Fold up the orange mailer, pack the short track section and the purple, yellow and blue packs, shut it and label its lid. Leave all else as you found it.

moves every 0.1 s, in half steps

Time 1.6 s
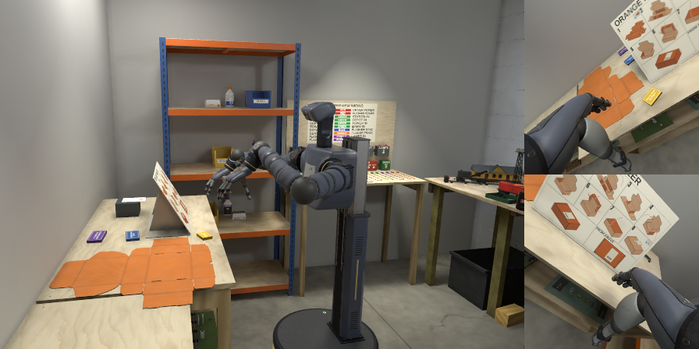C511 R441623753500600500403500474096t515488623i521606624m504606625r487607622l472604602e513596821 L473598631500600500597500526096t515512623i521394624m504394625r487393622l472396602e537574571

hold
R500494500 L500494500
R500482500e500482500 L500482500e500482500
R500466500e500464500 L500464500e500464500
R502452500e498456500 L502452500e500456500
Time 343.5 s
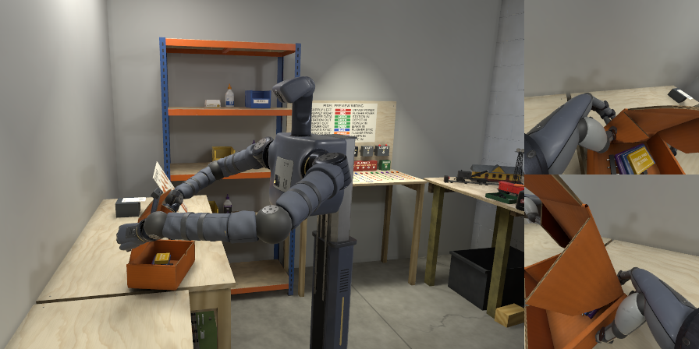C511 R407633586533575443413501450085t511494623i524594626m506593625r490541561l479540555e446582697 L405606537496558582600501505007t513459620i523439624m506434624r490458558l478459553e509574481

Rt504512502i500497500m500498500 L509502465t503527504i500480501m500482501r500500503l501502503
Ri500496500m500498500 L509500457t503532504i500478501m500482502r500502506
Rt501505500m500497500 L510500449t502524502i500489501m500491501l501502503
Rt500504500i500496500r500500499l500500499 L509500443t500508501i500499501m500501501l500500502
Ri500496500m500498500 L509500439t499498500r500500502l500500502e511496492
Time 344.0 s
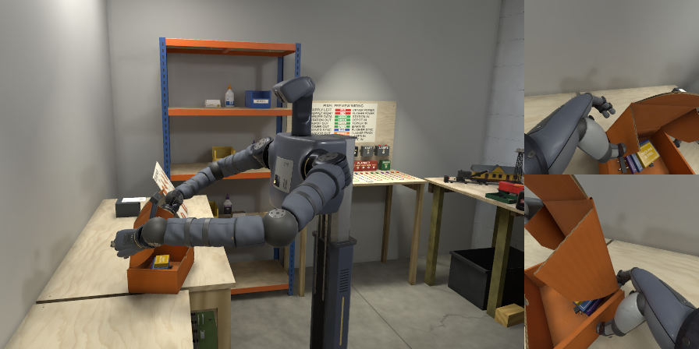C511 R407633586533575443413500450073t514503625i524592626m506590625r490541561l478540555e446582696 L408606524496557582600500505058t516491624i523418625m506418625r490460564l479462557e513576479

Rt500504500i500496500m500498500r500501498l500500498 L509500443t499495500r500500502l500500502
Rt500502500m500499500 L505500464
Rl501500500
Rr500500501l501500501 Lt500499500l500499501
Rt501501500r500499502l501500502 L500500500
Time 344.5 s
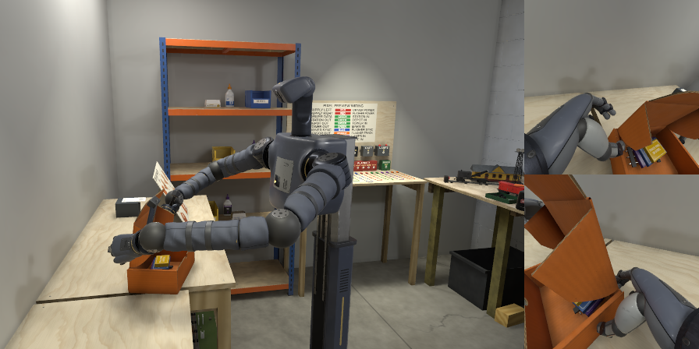C511 R407633585533575443413500450071t513504624i524590625m506588625r490542560l479540554e446582696 L409606516496557582600500504051t515486624i523420626m506421626r490460566l479461559e514575478

Ri500498500r500499503
Rl500499502
Rm500501500r500500502
R502500498t501500500l500499502
Ri500499500r500500502
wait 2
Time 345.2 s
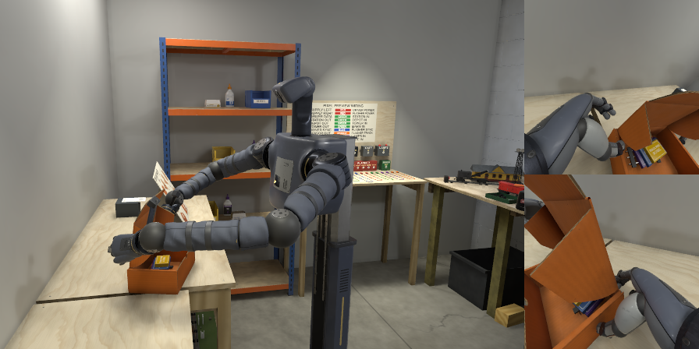C511 R407633585533575443413500450071t513503624i524590625m506589625r490541564l479539558e446582696 L409607516496557582600500505051t515486624i523420626m506421626r490460566l478461559e514575478

R502500502 L542480502491498507500t500492500i501509499m500509499
R501500504500502500500t500501500i500499500r500500499 L586460509481496515500t500495500i500503499m500503499
R505496505t500498500i500502500m500502500 L606444520477496519500t500499500m500501500
R507496507500504500500t500493500i500508500m500508500r500500501l500500501 L604438536477498519500t500497500i500505500m500504500e600436457
R503500509t501493500i500509500 L584432557475498518500i500504500m500504500e573424471
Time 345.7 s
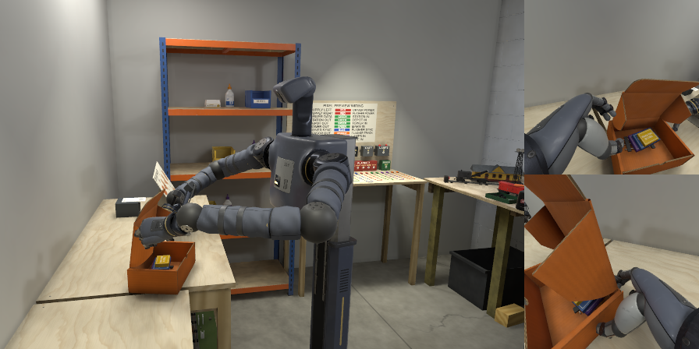C511 R408633586532575442412500452076t514501624i524592625m506592625r490541564l479539558e447582697 L429596520485569571599514507042t515482624i523425625m506424625r490460566l478461559e537565467

R499502508500504500500i500507500 L561428580475496518500m500505500e543426484
R499500506i500502500r500500501l500500501 L534432592477498517500t500496500i500503500m500504500e505436495
Ri500499500 L516440594479500515500t500496500
L502444593479498517500t500498500i500501500m500501500
L491444600477496519500t501481495i499509498m500509497r500500498l500500498
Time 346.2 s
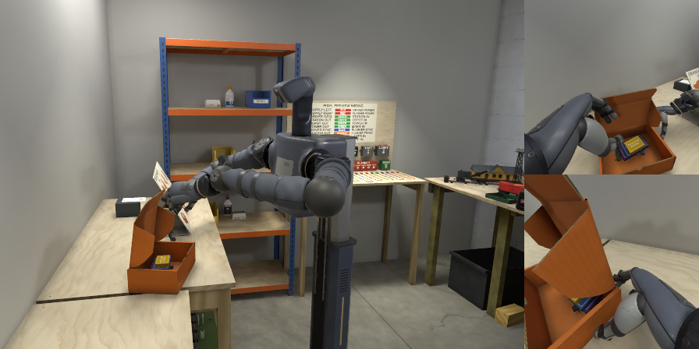C511 R408633587531575442411500454086t515496624i524597625m506597625r490541566l478539559e447582698 L437579543471579554595532504030t515476624i524431625m506431625r490460566l478461559e536552466

L479446608477496519500t500498500i500501500m500501500r499500500l501500500
L461456609477496521500t501486497i499507499m500507498r500500498l501500499e379484552
L441474604477494521500t499508502i501496501m500496502r500500501l500500501e372488567
L425494594475494520500e379492578
L428502574479496517500t499509502
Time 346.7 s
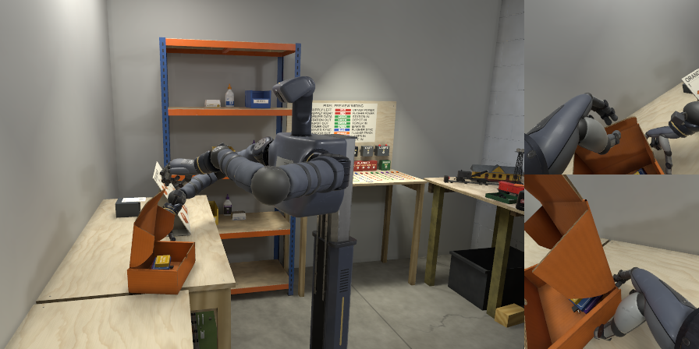C511 R408633587531575442411500454086t515496624i524597625m506597625r490541566l478539559e447582698 L424570571454582533587549499022t515470623i524434625m506434625r490460565l478461559e504548482

L460504536
L491502507497500504500
Lt500501500
hold
hold
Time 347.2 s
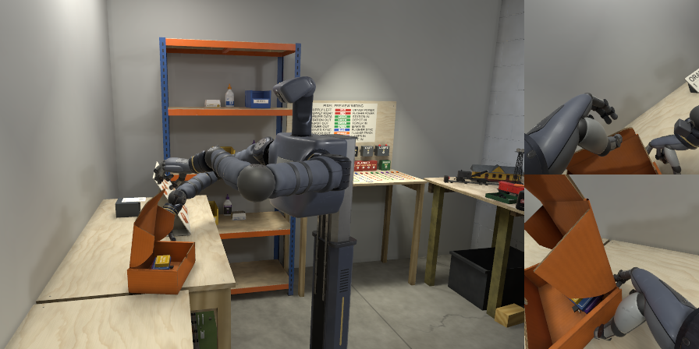C511 R408633587531575442411500453086t515496624i524597625m506597625r490541566l478539559e447582698 L419570575450582529585553497027t515474624i524432625m506432626r490460566l478461559e498549487

L498502502
R498502502 L498502502
R498500502
hold
L500500500
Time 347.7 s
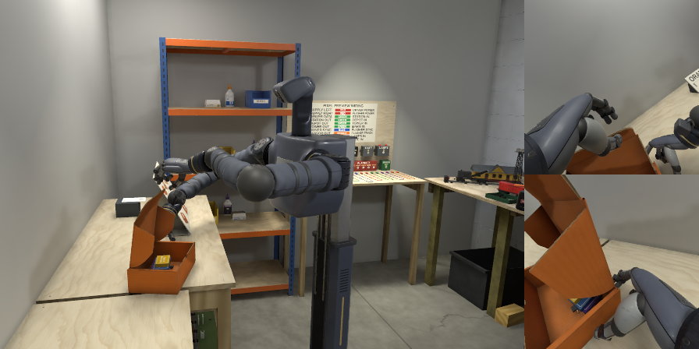C511 R407633588531575442411500453086t515496624i524597625m506597625r490541566l478539559e447582698 L419570575451582529585553497027t515475624i524432625m506432626r490460566l478461559e498549487

hold
Lt500498500i500502500m500503500
R508502501 L494516499t500495500i500504500m500504500
R516502502 L484536498i500504500
R514502502 L480542499t501493499m500504499
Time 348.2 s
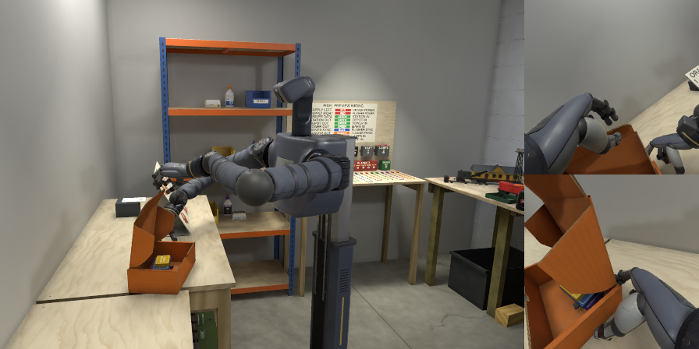C511 R409634588531575442411500454086t515496624i524598625m506597625r490541566l478539559e448582699 L416576575451582529585552497019t515470624i524436625m506436625r490460566l478461559e497552487

L478536499t500499500m500502500
L486522500t500497500i500504500m500505500
Li500504500
L500500500t500497500i500504500m500505500
Lt500496500i500505500m500505500
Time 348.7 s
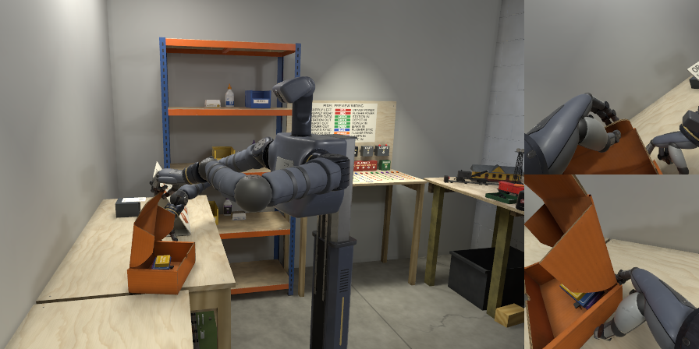C511 R410634588531575442411500454086t515496624i524598625m506597625r490541566l478539559e448582699 L414580575451582529585553497010t515466624i524440625m506442625r490460566l478461559e496556488

Lm500505500
Ri500499500 Lt500497500i500505500m500505500
Lt500496500i500505500m500505500
Ri500498500 Li500505500
Lt500497499m500502498
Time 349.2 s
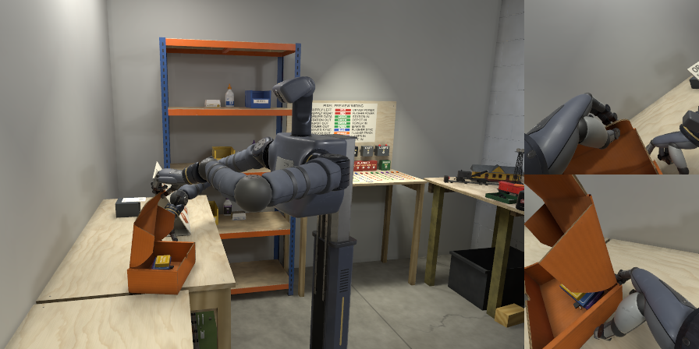C511 R409634588531575442411500454086t515496624i524597625m506597625r490541566l478539559e448582699 L414579575451582529585553497001t515463625i524447626m506447626r490460566l478461559e496556488

L502500500t502481492i497508496m499510494r500500498l501500499
Ri500499501 Lt504466482i496515492m499517489r500500497l501500497
Lt506460476i495518490m498520487
Ri500501500 L496500499501500508500t506462477m499520487r500500497
L492500499501500518500t506462477m499520487r500500497l501500498e505522497
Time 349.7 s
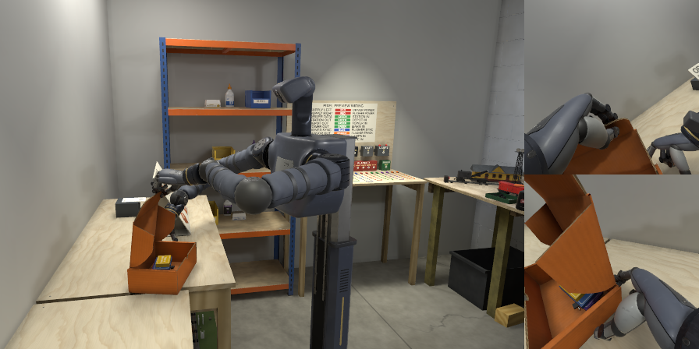C511 R410634588531575442411500453086t515496624i524597626m506597625r490541566l478539559e448582699 L413579575447579530583556497000t516460623i524448625m506448625r490460562l479461556e497558488

L490502500501500522500i494518490l501499498e504532499
L490502500501502522500r500500497l500499498
L500508500502502529500t505463478i495519490m498521487l500500498
L516516498501500535500r500499497l500500498
L525522498502500537500
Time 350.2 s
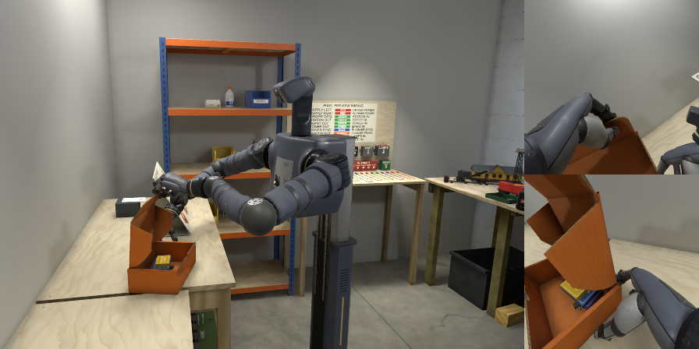C511 R409634588531575442411500454086t515496624i524598625m506597625r490541566l478539559e448582699 L413581575428562531565576497000t516459623i522447625m506448625r490460558l479460553e500572488

L523526497502500537500t505464479i496521489r500499498l500499498
R500500498 L518532499502500537500e539588510
L516536498503498535500r499499499
L512538498503498533500
Ri500499500 L509538497503500533500
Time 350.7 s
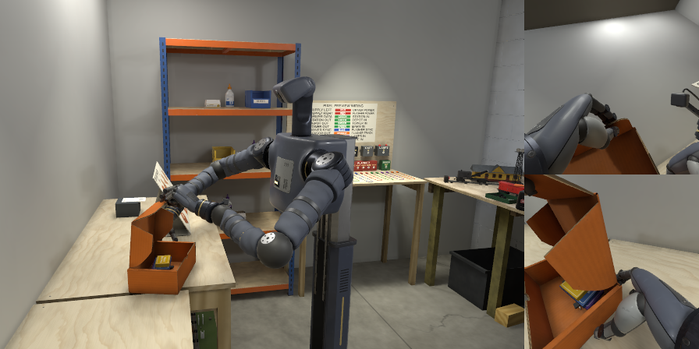C511 R410634588531575442411500454087t515496624i524598625m506597625r490541566l478539559e448582699 L418587575411534531535594499000t515459623i523448625m506448625r490458557l478459552e511595491

L504540499501500531500i496519490r500499499l500499499
L502542498502500527500
Ri501498501 L498540498503500523500
L494538499502500516500
L490536500500500510500t505462477i495517491m497523485r500499500
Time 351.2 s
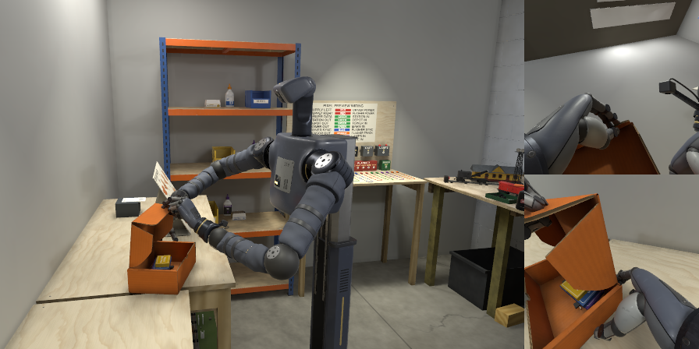C511 R410634588531575442411500454087t515496624i524599625m506597625r490541566l478539559e448582699 L418593575406510531511599500000t515460623i524448624m507446625r490458556l478458551e515606497

L488536500499502504500t504467482i496515493m498520488
Ri501497500 L492532499499508496500t502485494i498506497m499510495
L501524496500514488500t500501500i499500500m500501500r500501500
Ri501496500 L505510497501512478500t500502500i500499499m500501500
L506490499500506472500t500503500i500499499m500501499
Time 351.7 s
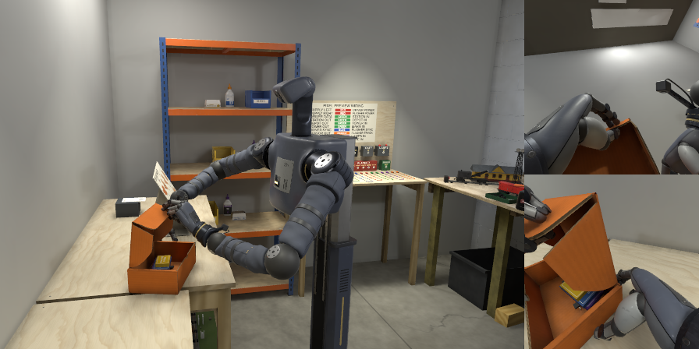C511 R409634588531575442411500454086t515496624i524597625m506597625r490541566l478539559e448582699 L419595575409515538516599500005t515463624i524445625m507442627r490458556l478458551e516605495

Ri500497501 L506474499497500465500t500503500i500498499m499500499
L504464499498500459500t500510500i501490500m500491499r500501504l500501503e507482481
L502460500498502457500t500518501i500481501m500480499
L498460502498502457500t500524500i500476501m499473497r500503505l501502506
L496462501498500457500i499480501m499480499r500501505l500501503
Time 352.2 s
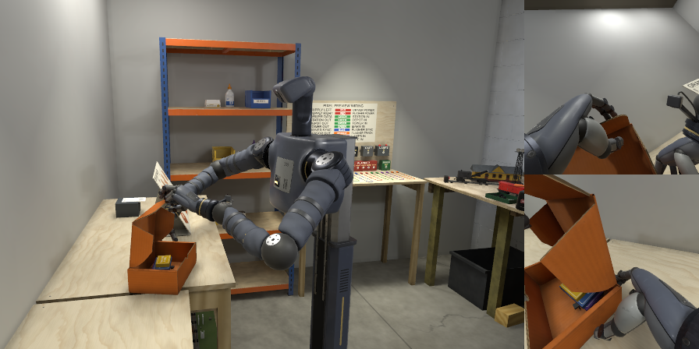C511 R410634588531575442411500454085t515496624i524596626m506597625r490541566l478539559e448582699 L420587575421548538551586498046t515483624i524424625m507420624r490460561l478460555e514595488

Ri500499500 L500464500497500455500t500511500i499489500m499491500r500500504l501502503
L512466500498500449500t500504500m500500501r500499504l501501503e456368473
L522466499497500443500m500502501r500500502e463358480
Ri500501500 L512462498497500441500r500500502l500500502e468360495
Re500500500 L496456499497500441500e472362510
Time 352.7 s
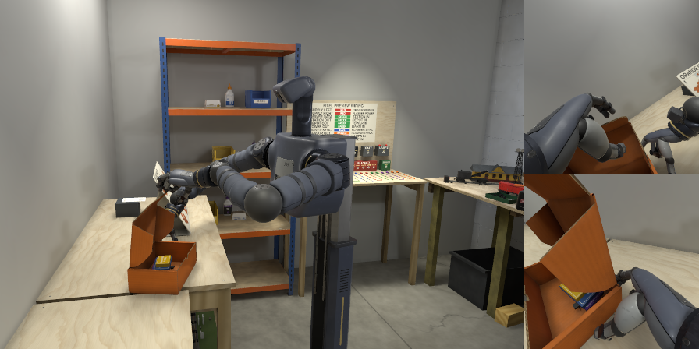C511 R410634588531575442411500454086t515496624i524596626m506597625r490541566l478539559e448582699 L423578574453581536586552496058t515490624i523417625m506416625r490460566l479461559e503561483

L478454501497500443500l500500501
L457458504497500443500e461416543
L441466505498500445500e448450561
L424490507499500451500
L420506506500500464500
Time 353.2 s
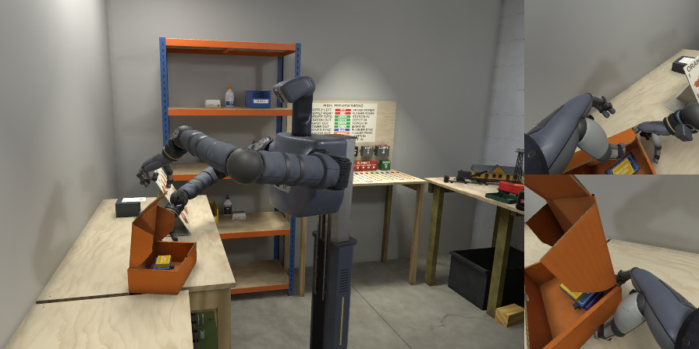C511 R410634588531575442411500454086t515496624i524597626m506597625r490541566l478539559e448582699 L409571575497594534600505496058t515490624i523417625m506417625r490460566l479461560e491540496

L451508503501500480500
Ri500501500 L486504500
hold
L505500497500500502500
hold
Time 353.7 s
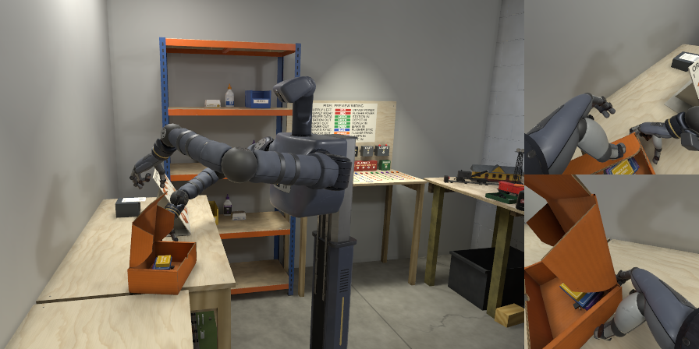C511 R410634588531575442411500453086t515496624i524598626m506597625r490541566l478539559e448582699 L406572575502594534600500495058t515490624i523417625m506417625r490460566l479461560e487540502

hold
R497468520490520498500
R500434536482540497500
R511420532479546495500
R520418515479548495500 L502498502
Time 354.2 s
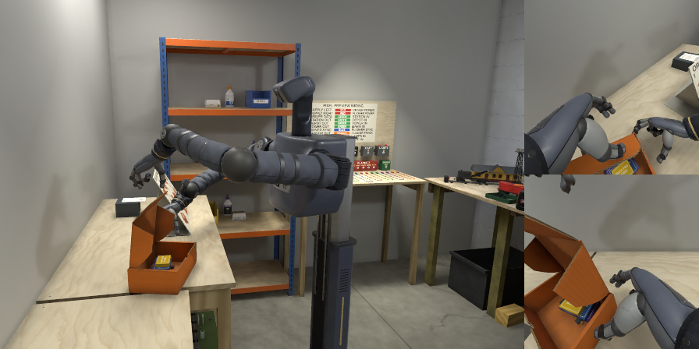C511 R410620593514567427402499480086t515496624i524598626m506597625r490541566l478539559e455580707 L406572576502594534600500495058t515490624i523417625m506417625r490460566l479461560e487541502

R522418501479548495500 L494508501
R522422489479544495500 L486518500
R511452467486528498500 L484522500
R500484447 L486520500
R491498456e475538454 L496522499
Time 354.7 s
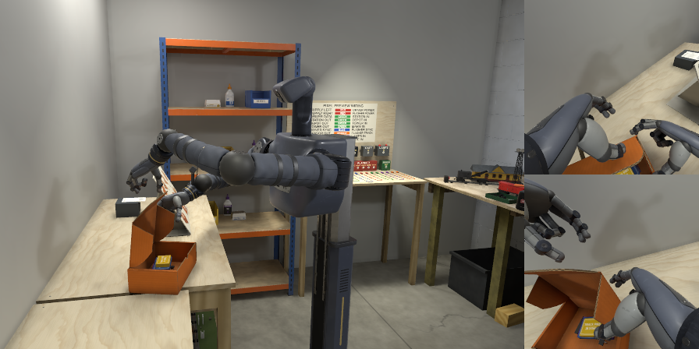C511 R412606585495557418400500506086t515496624i524598626m506597625r490541566l478539559e458591703 L402576576502594534600500495058t515490624i523417625m506417625r490460566l479461560e485543504

R485498477e481510477 L510524500
R491498493 L520522499500502500500
L524518500
L524518500500502500500
Rt501502501 L520520499
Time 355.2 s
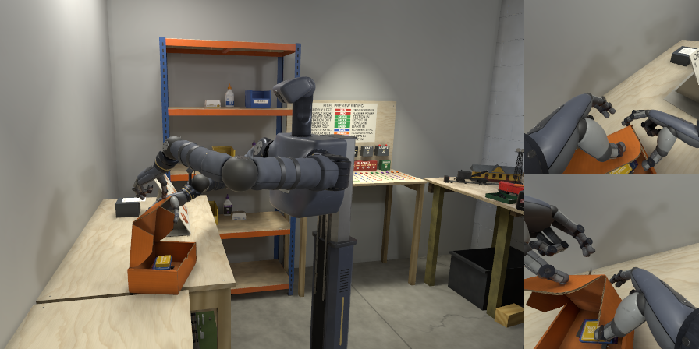C511 R411606584495557418400500506088t514495624i524598626m506597625r490541566l478539559e455593700 L408582576502594534600500494057t515488624i523417625m506417625r490460566l479461560e487546500

L514522498e505502491
R500500500t502503501 L510522500t500502500
Rt502504501 L508522501t499503501
L506524501
L504522501
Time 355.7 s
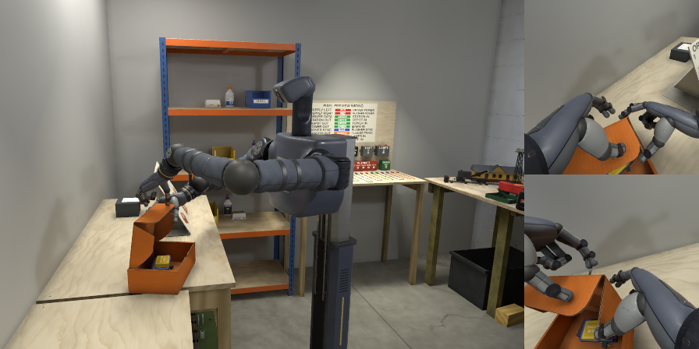C511 R411606584495557418400500506087t514496625i524598626m506597625r490541566l478539559e456593700 L410588576502594534600500494058t515490625i523417625m506417625r490460566l479461560e488548498

Rt502503500 L504522499
Rt502503500 L502520498
R502500502 L498518500t499501499
R510500512t502502500
R519502523 L498504500
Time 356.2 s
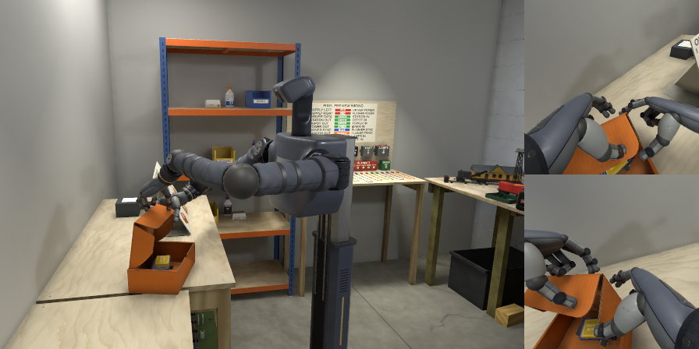C511 R412606586495557418400500506084t516499625i524598626m506597625r490541566l478539559e456592701 L410592575503594534600499494060t515492624i523417625m506417625r490460566l479461560e488551498

R516502539t500499500
R503506549502498500500t499498500 Lt499498500
R487532534510480502500
R474564514518462501500t499499500 Lt499497500
R467576501520456503500
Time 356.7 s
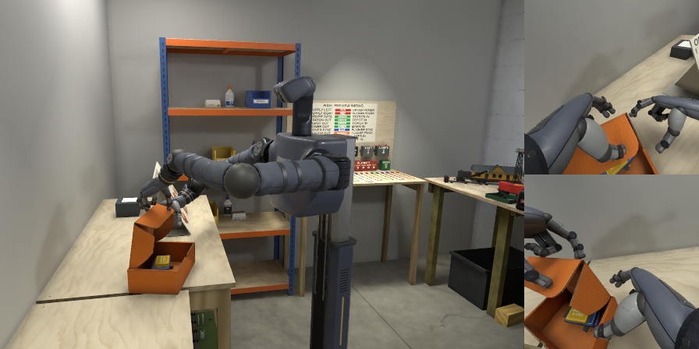C511 R411616594509564424401499487086t516497624i524598626m506597625r490541566l478539559e459581709 L410592576502594534600500494060t515492624i523417625m506417625r490460566l479461560e488551498

R471578491519456505500 Lt499497500
R481576479521454505500 Lt499496500
R490568470519458505500
R505546470512474502500 Lt499496500
R515524480 Lt499496500
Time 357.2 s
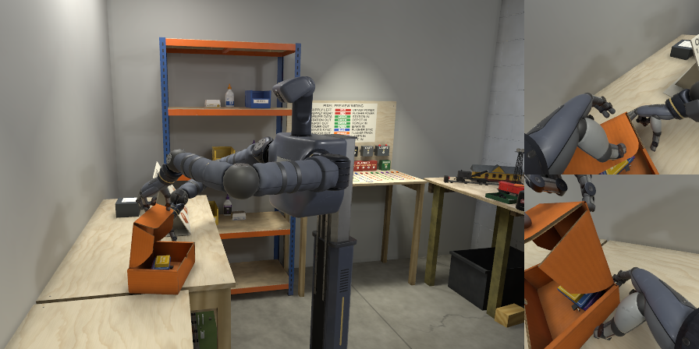C511 R409633589530575441410501456086t515496624i524598626m506597625r490541566l478539559e449581700 L410592575503594534600500494059t515491624i523417625m506417625r490460566l479461560e488551498

R513508492
R507502497500500502500i500499500
Lt499497500
Ri500496500
L500502498t500496500i500503500m500503500
